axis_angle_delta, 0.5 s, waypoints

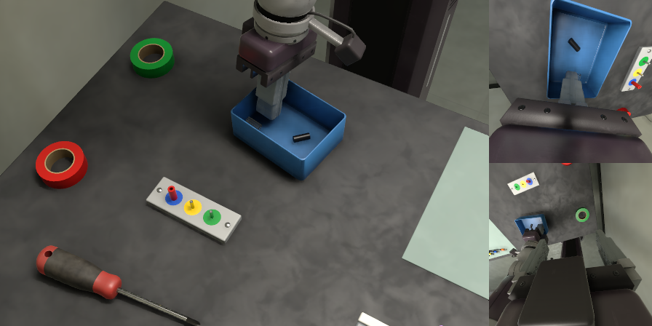R 406 -83 279, 0 0 -100, 0 -100 0, 94. L 359 69 31, 20 -1 -98, 98 -7 20, 0. Camera 743 363 632, -41 -37 -84, -61 79 -5

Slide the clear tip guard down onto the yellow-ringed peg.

right position: -0.1 0.0 0.0; rotation: -0.11 -0.99 -0.02 0.1
left position: 1.1 -0.1 1.6; rotation: -1.00 0.04 -0.05 21.2; gripper: 1.4
